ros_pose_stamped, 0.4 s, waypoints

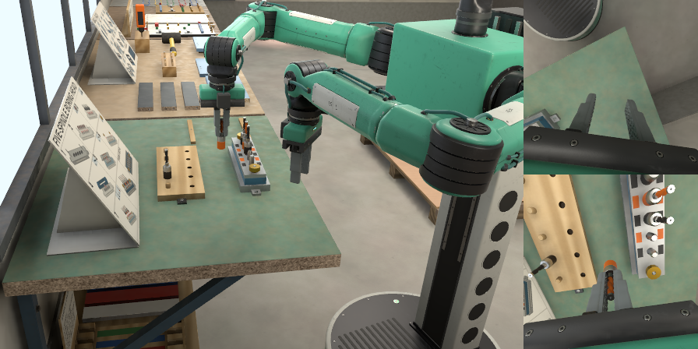R 563 -279 150, 1 0 -100, -97 24 -1, 9. L 502 36 167, 0 0 -100, 76 65 0, 42. Base. Camera 1015 910 675, -39 -80 -46, -91 42 4
right_pose: {position: {x: 0.5633, y: -0.2786, z: 0.1505}, orientation: {x: -0.618, y: 0.787, z: -0.004, w: 0.003}}
right_gripper: {position: 0.0091}
left_pose: {position: {x: 0.5019, y: 0.0358, z: 0.1670}, orientation: {x: 0.419, y: 0.908, z: 0.002, w: 0.000}}
left_gripper: {position: 0.0420}
base: {forward: 0.0000, left: 0.0000, turn_left: 0.000}

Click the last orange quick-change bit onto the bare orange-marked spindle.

right_pose: {position: {x: 0.4831, y: -0.2868, z: 0.1624}, orientation: {x: -0.617, y: 0.787, z: -0.002, w: -0.001}}
right_gripper: {position: 0.0000}
left_pose: {position: {x: 0.5019, y: 0.0357, z: 0.1669}, orientation: {x: 0.419, y: 0.908, z: 0.002, w: 0.000}}
base: {forward: -0.0003, left: 0.0000, turn_left: 0.000}
